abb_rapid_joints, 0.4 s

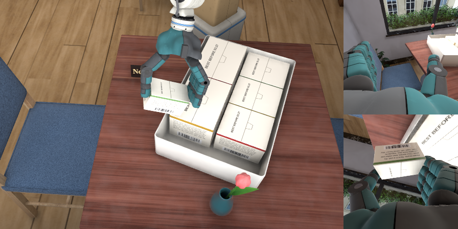R joints -4 67 99 37 -77 -45, 439 -676 254, 28 -44 -85, 60 77 -21, 113, tips 0 -72 181, 43 67 183, 14 67 183, -14 67 183, -43 67 183. L joints 27 25 57 110 -62 -7, 686 200 285, 56 -83 -10, -83 -55 -8, 156, tips 0 97 180, 43 -93 183, 14 -93 183, -14 -93 183, -43 -93 183. Torso joints 649. Camera 843 -1042 952, -41 38 -83, 66 75 1
T_ROB_R: MoveAbsJ [-4.3,66.7,99.1,37.0,-76.6,-44.7], vmax, fine, tool0;
T_ROB_R: g_MoveTo 113.4;
T_ROB_R: Set_thumb [0.0,-72.2,180.5];
T_ROB_R: Set_index [42.7,67.0,183.4];
T_ROB_R: Set_middle [14.2,67.1,183.4];
T_ROB_R: Set_ring [-14.2,67.0,183.4];
T_ROB_R: Set_little [-42.7,67.0,183.4];
T_ROB_L: MoveAbsJ [26.6,24.9,56.8,110.4,-61.7,-7.4], vmax, fine, tool0;
T_ROB_L: g_MoveTo 156.4;
T_ROB_L: Set_thumb [0.0,96.6,180.2];
T_ROB_L: Set_index [42.7,-93.4,183.4];
T_ROB_L: Set_middle [14.2,-93.4,183.4];
T_ROB_L: Set_ring [-14.2,-93.4,183.4];
T_ROB_L: Set_little [-42.7,-93.4,183.4];
Set_torso [648.8];

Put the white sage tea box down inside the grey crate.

T_ROB_R: MoveAbsJ [12.6,53.2,85.9,28.7,-79.2,-40.3], vmax, fine, tool0;
T_ROB_R: g_MoveTo 98.4;
T_ROB_R: Set_thumb [0.0,-63.4,181.4];
T_ROB_R: Set_index [42.7,63.4,183.6];
T_ROB_R: Set_middle [14.2,62.3,183.9];
T_ROB_R: Set_ring [-14.2,63.4,183.6];
T_ROB_R: Set_little [-42.7,63.4,183.6];
T_ROB_L: MoveAbsJ [26.5,24.9,57.0,110.5,-61.8,-7.4], vmax, fine, tool0;
